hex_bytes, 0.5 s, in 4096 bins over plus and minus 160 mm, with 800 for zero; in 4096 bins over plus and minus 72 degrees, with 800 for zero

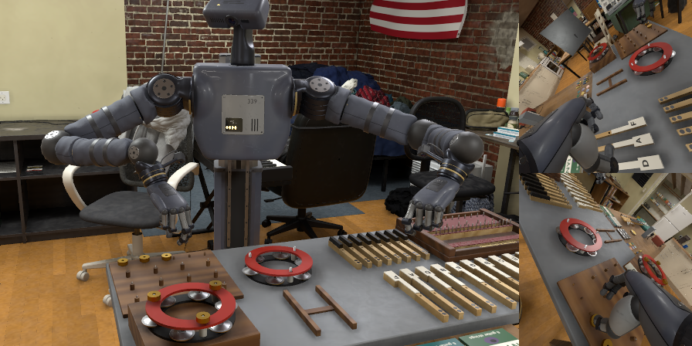R -192 510 1229, 0 100 0, 74 0 -67, 36, tips 15 21 124, 24 72 125, 6 72 125, -10 40 66, -21 39 60. L 383 452 1135, 0 100 0, 82 0 57, 31, tips 16 -15 107, 16 -79 108, 6 -44 74, -9 -40 66, -21 -39 59. Base. Camera 584, 1 27 96, 100 -3 0

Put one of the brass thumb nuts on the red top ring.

72F7558AC7FE7FE7B79E2800800800800800800800800800800800800800800800800800800800800800AE6800800800800800800800800800800800800800800800800800800
